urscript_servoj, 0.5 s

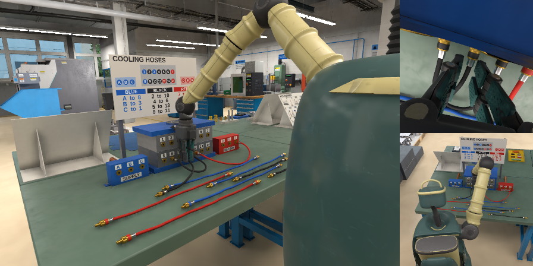R joints 143 19 3 102 -26 -42 24, 751 -344 60, 2 0 -100, -24 -97 0, 21. Torso joints 548. Base. Camera 73 458 391, 59 -78 -21, -80 -59 -3
servoj([2.4990, 0.3287, 0.0540, 1.7782, -0.4464, -0.7321, 0.4188])
rq_move(206)
set_torso([0.548])
set_base([0.000, 0.000, 0.0000])

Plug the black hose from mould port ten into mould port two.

servoj([2.5594, 0.3379, 0.0947, 1.8200, -0.4797, -0.7734, 0.3162])
set_base([0.000, 0.000, -0.0006])
